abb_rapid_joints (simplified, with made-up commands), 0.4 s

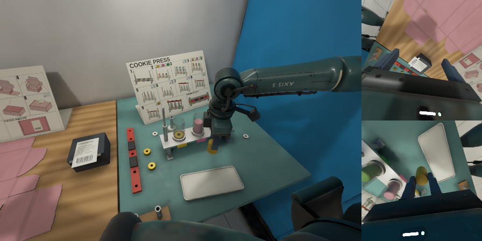R joints 109 59 -113 123 -86 79 -6, 376 -236 137, 0 0 -100, -93 38 0, 32. L joints 119 63 -100 99 -74 104 -24, 431 340 295, 0 0 -100, 88 48 0, 110. Torso joints 376. Base. Head -19 41. Camera 109 -27 512, 71 -24 -66, -33 -95 0
T_ROB_R: MoveAbsJ [108.9,59.1,-113.2,123.0,-85.5,79.2,-6.4], v10, fine, tool0;
T_ROB_R: g_MoveTo 31.5;
T_ROB_L: MoveAbsJ [119.1,63.5,-99.6,99.3,-74.3,104.2,-24.4], v10, fine, tool0;
T_ROB_L: g_MoveTo 110.0;
Set_torso [376.3];
Set_base [0.0,0.0,0.0];
Set_head [-19.0,41.3];

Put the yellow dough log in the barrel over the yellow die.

T_ROB_R: MoveAbsJ [112.3,45.9,-108.6,107.1,-75.9,83.6,-10.0], v300, fine, tool0;
T_ROB_R: g_MoveTo 28.6;
T_ROB_L: MoveAbsJ [119.2,63.4,-99.5,99.2,-74.2,104.3,-24.4], v10, fine, tool0;
Set_base [0.1,-0.2,0.0];
Set_head [-19.2,41.3];
